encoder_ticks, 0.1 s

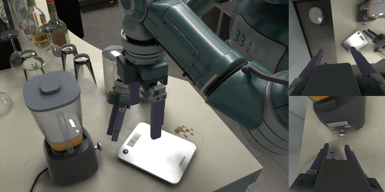R joints 0 45 -25 78 80 -34 -7, 341 -252 71, 47 41 -78, 0 -88 -47, 46. L joints 92 2 -69 76 -94 111 -107, 343 -7 408, 0 0 -100, 0 -100 0, 80. Torso joints 810. Camera 495 315 797, -31 -65 -69, -91 42 0
2046,2560,1759,2939,2961,1656,1970,46,3093,2071,1268,2911,983,3314,835,80,810

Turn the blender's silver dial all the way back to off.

2109,2507,1773,2804,3064,1611,1821,46,3093,2071,1268,2910,983,3314,835,80,810
